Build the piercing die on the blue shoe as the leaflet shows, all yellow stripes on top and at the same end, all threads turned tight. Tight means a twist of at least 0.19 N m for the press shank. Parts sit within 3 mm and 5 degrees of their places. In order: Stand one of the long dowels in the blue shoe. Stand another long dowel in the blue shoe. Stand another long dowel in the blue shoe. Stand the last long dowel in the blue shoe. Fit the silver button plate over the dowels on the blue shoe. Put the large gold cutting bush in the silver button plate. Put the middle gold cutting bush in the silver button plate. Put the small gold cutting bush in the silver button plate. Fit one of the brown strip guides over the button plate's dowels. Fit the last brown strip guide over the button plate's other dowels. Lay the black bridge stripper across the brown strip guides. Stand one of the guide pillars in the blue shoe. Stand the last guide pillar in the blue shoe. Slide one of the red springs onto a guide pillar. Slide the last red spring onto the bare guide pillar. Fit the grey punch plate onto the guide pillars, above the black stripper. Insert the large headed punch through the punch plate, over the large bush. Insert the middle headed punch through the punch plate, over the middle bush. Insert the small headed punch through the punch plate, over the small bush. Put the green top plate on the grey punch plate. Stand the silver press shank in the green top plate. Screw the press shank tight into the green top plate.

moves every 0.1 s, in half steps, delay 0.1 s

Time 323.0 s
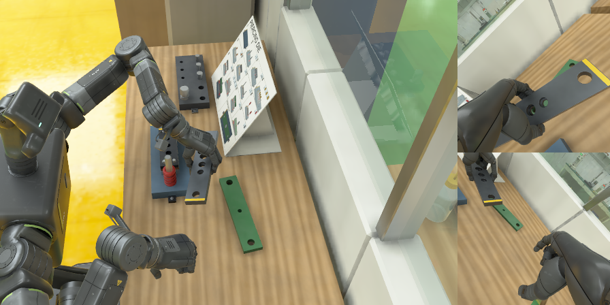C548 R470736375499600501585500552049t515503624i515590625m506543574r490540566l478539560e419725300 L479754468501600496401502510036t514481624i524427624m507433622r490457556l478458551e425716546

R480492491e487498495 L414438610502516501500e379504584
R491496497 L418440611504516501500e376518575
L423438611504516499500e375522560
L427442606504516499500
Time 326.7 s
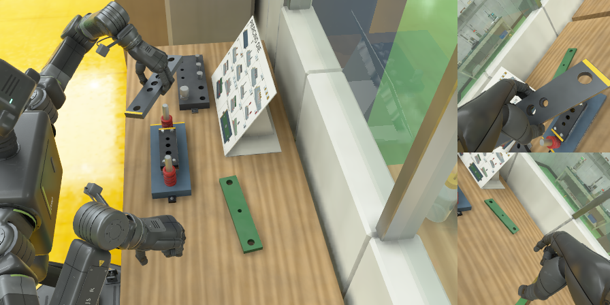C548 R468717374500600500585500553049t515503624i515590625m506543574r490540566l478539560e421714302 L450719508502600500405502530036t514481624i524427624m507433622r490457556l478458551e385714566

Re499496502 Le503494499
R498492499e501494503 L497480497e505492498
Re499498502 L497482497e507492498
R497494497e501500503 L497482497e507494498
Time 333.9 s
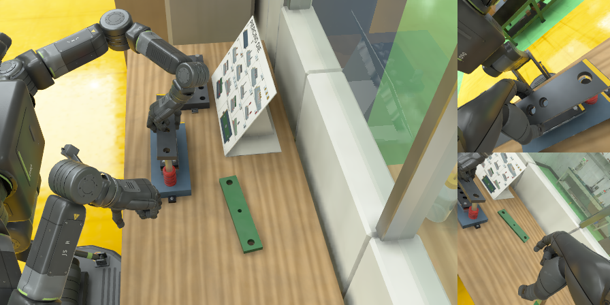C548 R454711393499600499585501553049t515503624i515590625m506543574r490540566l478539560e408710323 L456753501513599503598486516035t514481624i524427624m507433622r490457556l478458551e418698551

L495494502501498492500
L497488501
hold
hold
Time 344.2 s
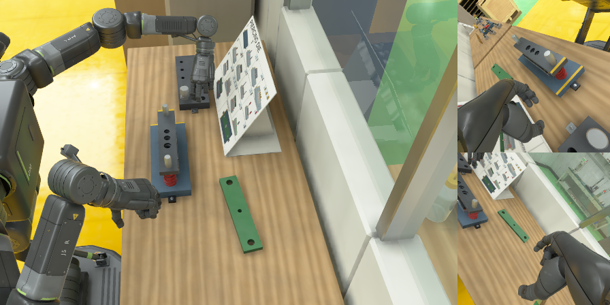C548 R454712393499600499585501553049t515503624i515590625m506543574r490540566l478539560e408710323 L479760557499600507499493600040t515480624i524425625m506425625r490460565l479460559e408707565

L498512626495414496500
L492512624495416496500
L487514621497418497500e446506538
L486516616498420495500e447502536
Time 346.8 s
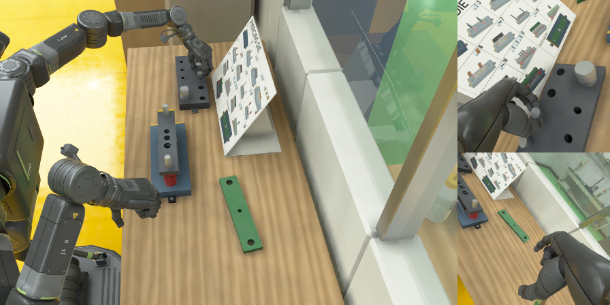C548 R454712393499600499585501553049t515503624i515590625m506543574r490540566l478539560e408710323 L476777600500600500413500550017t515469625i524438626m506437625r490460566l478461560e392716576

Lm500505500
Lt501494498i499503499m500501499r500500499l501500499
Lt501488498i499507499m500502498r500500497l501500498
Lt501488498l501500497
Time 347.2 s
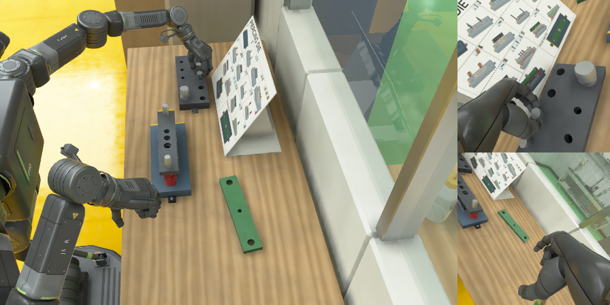C548 R454712393499600499585501553049t515503624i515590625m506543574r490540566l478539560e408710323 L476777600500600500413500550016t515469624i524438626m506438625r490460565l479461559e392716576

Li499506498m500504498r500500497
Lt501489497i499507498r500500497l501500497
Lm500505498r500500497
Lr500500497l500500498
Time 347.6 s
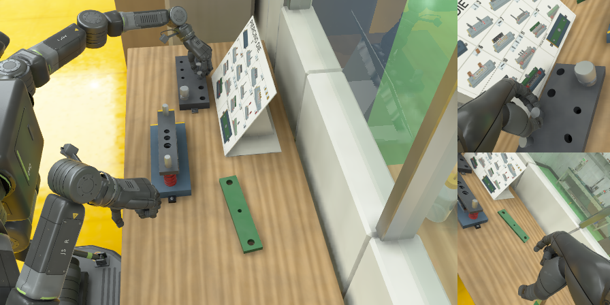C548 R454712393499600499585501553049t515503624i515590625m506543574r490540566l478539560e408710323 L476777600500600500413500550015t515468625i524439626m506438625r490460561l479461555e392716576

L501496496t501488497r500500497l500500498
Ll500500498
Lr500499497l500499498
Lt501487496l500499498
Li498507498
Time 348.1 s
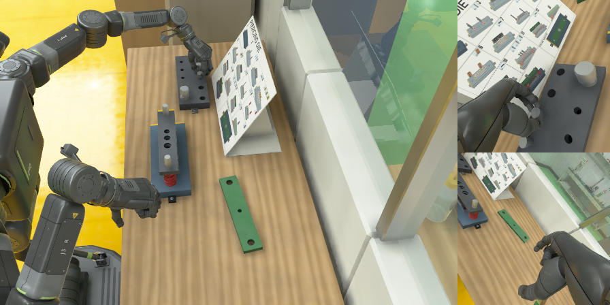C548 R454711393499600499585501553049t515503624i515590625m506543574r490540566l478539560e408710323 L476777600500600500413500550014t515468625i524439626m507438625r490460558l479460553e392716576

L499494497m499505498r500499499l500499499
L499474497i498508497l500499499
L500450494t502487496m500506497r499499499
L501430473500502500500t502486496i499509497r499499499
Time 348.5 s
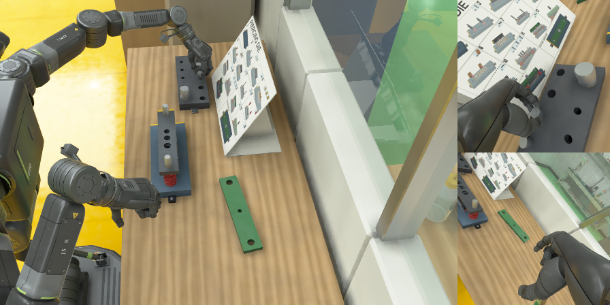C548 R454712393499600499585501553049t515503624i515590625m506543574r490540566l478539560e408710323 L476774600500600500413500550014t515468625i524439626m506438625r490459557l478459551e391714577

L503426444502504501500e469458515
L505438408502506501500r500498499e467460516
L508454382500508500500e473470512
L509468367498510499500e483480507
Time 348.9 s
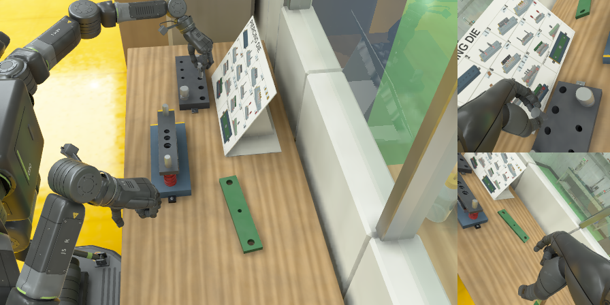C548 R454711393499600499585501553049t515503624i515590625m506543574r490540566l478539560e408710323 L477762586500600501415499552014t515468625i524439626m507438625r490457556l478458551e385707580

L509472365498510499500e496480501
L506474364500510500500e505480498
L501474365500510500500e509480493
L490474365500510500500e509478493
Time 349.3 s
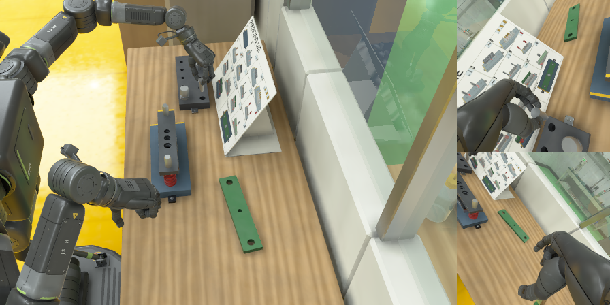C548 R454711393499600499585501553049t515503624i515590625m506543574r490540566l478539560e408710323 L479756559500600501419499558014t515468625i524439626m507438625r490457556l478458551e385703579

L479472367498508499500e504478495
L466474369498508499500e506478494
L457474375498510499500e506480494
L449474376500510500500e510476491
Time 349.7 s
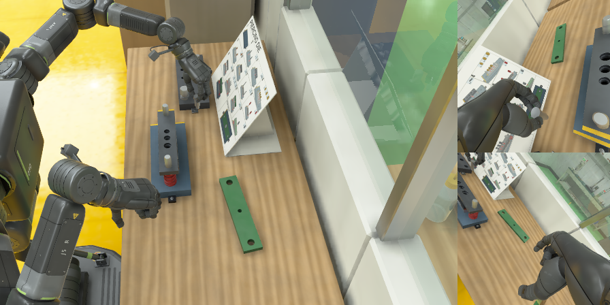C548 R454712393499600499585501553049t515503624i515590625m506543574r490540566l478539560e408710323 L476752535500600501422500562014t515468625i524439626m507438625r490457556l478458551e386699578

L443474380500508500500e510472489
L440480383500508500500
L443482386498508499500
L451490404497508501500
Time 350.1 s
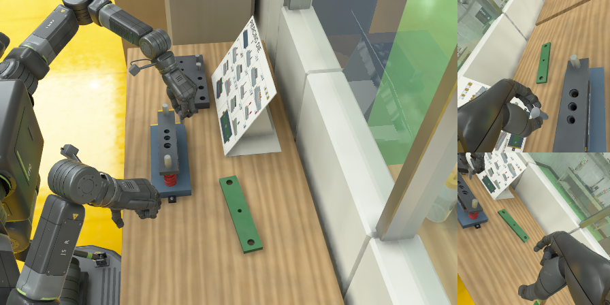C548 R454712393499600499585501553049t515503624i515590625m506543574r490540566l478539560e408710323 L463748507501600501426500568014t515468625i524439626m507438625r490457556l478458551e389693575

L461500425499506502500
L476514453499504502500e520488486
L486522474
L494516492
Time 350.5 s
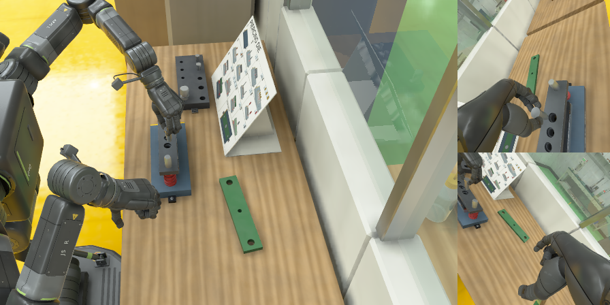C548 R454712393499600499585501553049t515503624i515590625m506543574r490540566l478539560e408710323 L457749494500600501429499570014t515468625i524439626m507438625r490457556l478458551e393690572

hold
hold
hold
hold
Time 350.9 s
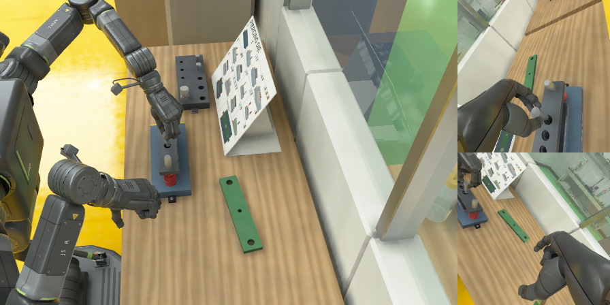C548 R454712393499600499585501553049t515503624i515590625m506543574r490540566l478539560e408710323 L456750493500600500429500571014t515468625i524439626m507438625r490457556l478458551e393691572

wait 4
L498498506
L497498509497500503500
L494498511494500504500
L495500509
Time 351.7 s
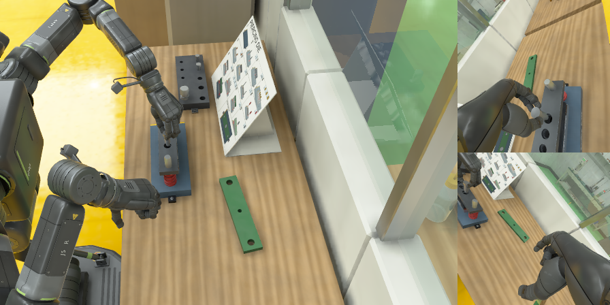C548 R454712393499600499585501553049t515503624i515590625m506543574r490540566l478539560e408710323 L456750494498600498429500571014t515468625i524439626m507438625r490457556l478458551e392692573

L497504503
L500508500
L500508500
L497508501
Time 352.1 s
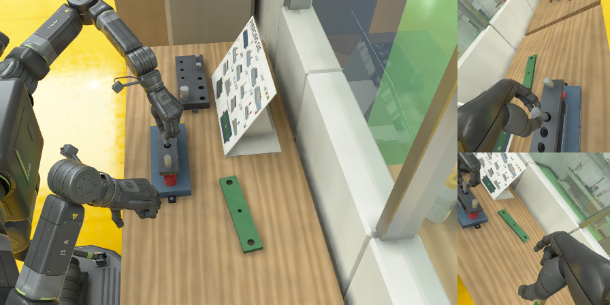C548 R454712393499600499585501553049t515503624i515590625m506543574r490540566l478539560e408710323 L456752494498600498429500571014t515468625i524439626m507438625r490457556l478458551e392693574

L497510501
L497510501
L499510502
L500508500
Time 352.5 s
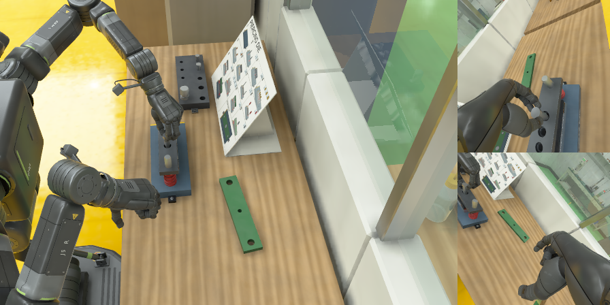C548 R454712393499600499585501553049t515503624i515590625m506543574r490540566l478539560e408710323 L456754495498600498429500571014t515468625i524439626m507438625r490457556l478458551e392694574

L500508500
L498508499
L497510501
L497510501
